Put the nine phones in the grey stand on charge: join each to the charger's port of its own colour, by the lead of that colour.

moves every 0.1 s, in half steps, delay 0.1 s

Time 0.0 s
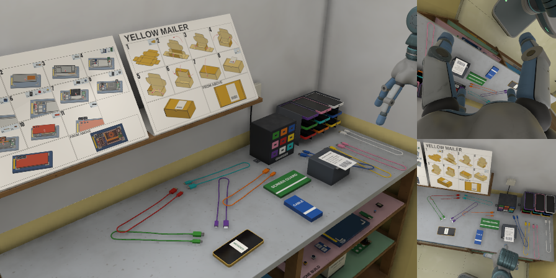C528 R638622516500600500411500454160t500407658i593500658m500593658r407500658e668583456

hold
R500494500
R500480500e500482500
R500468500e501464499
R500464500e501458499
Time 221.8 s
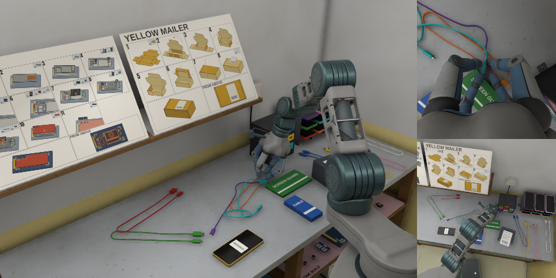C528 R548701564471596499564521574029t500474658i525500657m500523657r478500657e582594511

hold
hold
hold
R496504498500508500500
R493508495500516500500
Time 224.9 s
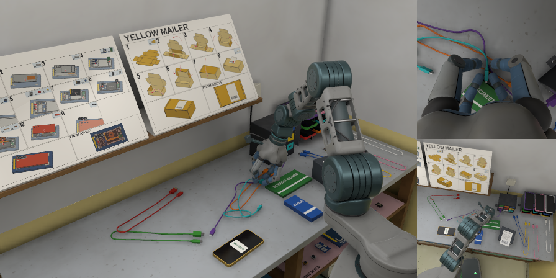C528 R546706563471596504576521561026t500474658i526500657m500520658r479500657e579594511

Rm500496500r505500500
hold
hold
Rm500496499r505500500
Rm500494498r506500499
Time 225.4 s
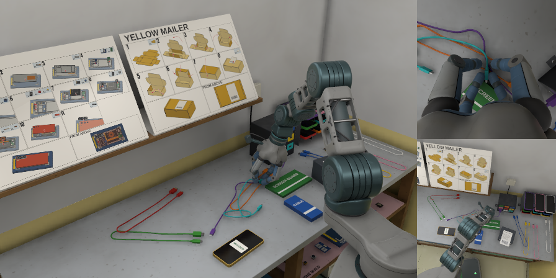C528 R546706563471596504576521561024t500474658i526500657m500518658r482500658e579594511

Rm500492498r508500499
Rm500491497r509500497
Rm500491496r509500496
Rm500490494r510500494
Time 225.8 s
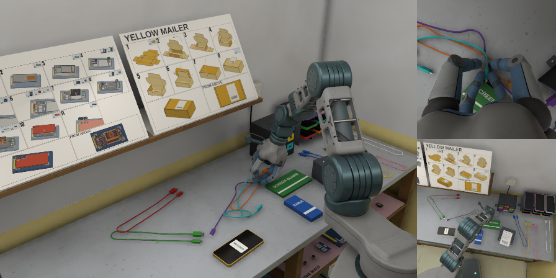C528 R546706563471596504576521561023t500474658i526500657m500517659r484500659e579594511

hold
hold
R484500488
R469500474
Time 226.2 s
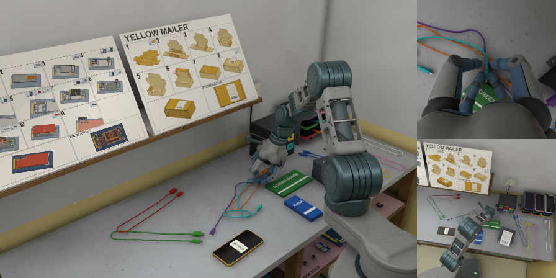C528 R545706562471596504577521561023t500474658i526500657m500516658r484500658e579594511

R466502461
R476502457
R490502455m500499500r500500499
R501504456
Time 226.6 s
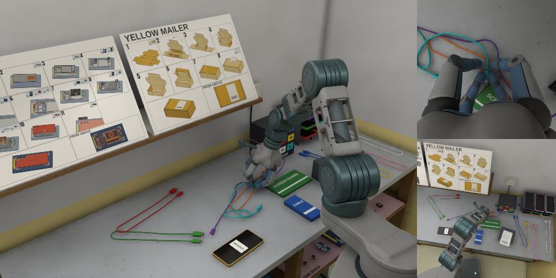C528 R539706554471596504576521561023t500474658i526500657m500516658r484500658e575592507

R512504460m500498500
R521506466m500497499r503500498
R517508477m500495499r505500498
R511508488m500494498r507500498
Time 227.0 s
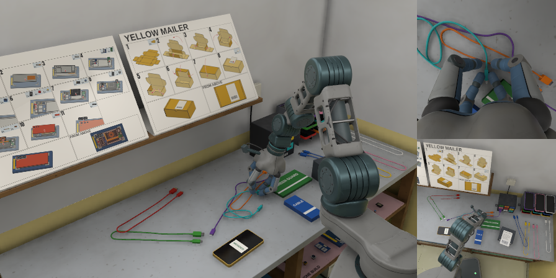C528 R542707547471596504576521561024t500474658i526500657m500517658r483500657e576589503

R505506493
Rm500499499r501500501
Rm500498498
Rm500497497
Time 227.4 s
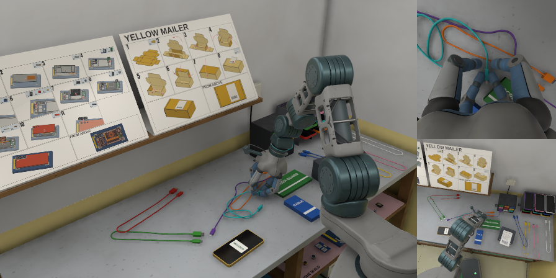C528 R543707546471596504576521561024t500474658i526500657m500517658r484500658e576588502

Rm500496496r503500499
Rm500494496r504500498
Rm500493497r505500497
hold
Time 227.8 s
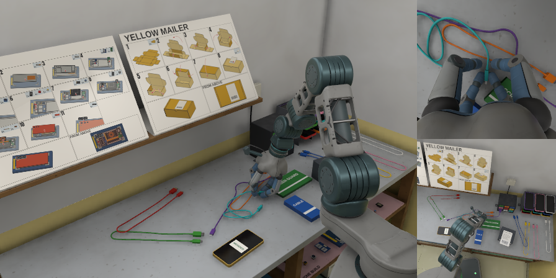C528 R543708545471596504577521561024t500474658i526500657m500517656r483500658e576588502

hold
hold
Rm500491500r509500500
hold
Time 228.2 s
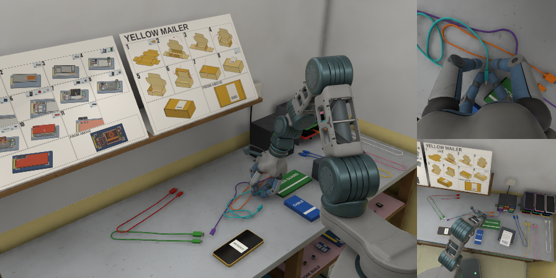C528 R543708545471596504577521561023t500474658i526500657m500516657r483500658e576588502

hold
R500504500m500491499r511500498
Rm500489498r514500495
hold
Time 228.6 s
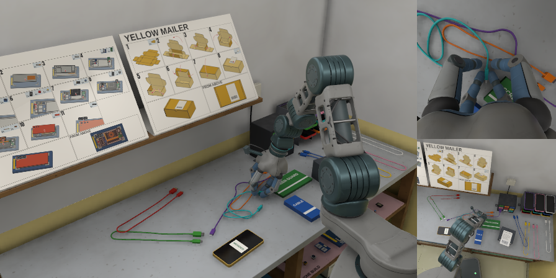C528 R543707545471596504576521561023t500474658i526500657m500516661r484500661e577588502

hold
hold
hold
hold
R499486499
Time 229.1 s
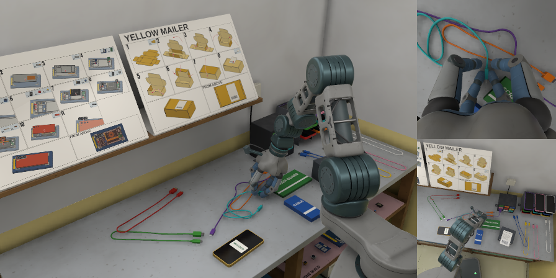C528 R543707546471596504577521561022t500474658i526500657m500516662r484500662e577588502

R496462498r514500494
R495440497
R493430493500500503500
R487424482501500507500
